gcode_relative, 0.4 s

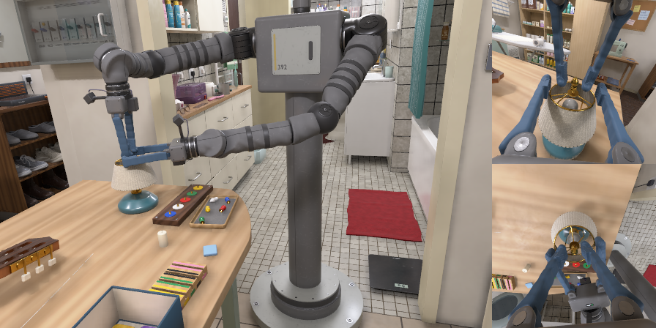R 625 -345 180, 0 0 -100, -91 -41 0, 28. L 621 -341 162, 50 -86 -7, -87 -50 0, 91. Camera 1359 396 453, -85 -42 -32, -42 90 -6

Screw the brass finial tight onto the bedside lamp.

T1 G91 G1 X-0.7 Y0.0 Z0.2 A0.1 B-0.1 C-34.0 S11.4
T2 G91 G1 X0.0 Y0.0 Z0.0 A0.0 B0.0 C0.0 S88.7
